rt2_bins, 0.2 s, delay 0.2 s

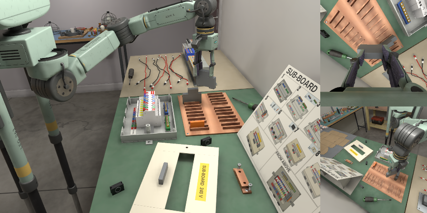R 768 147 168, 1 0 -100, -77 63 0, 43. Base. Camera 587 -812 527, -1 88 -47, 100 -3 -6

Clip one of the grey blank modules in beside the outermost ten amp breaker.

0 102 110 132 126 128 55 182 128 128 128
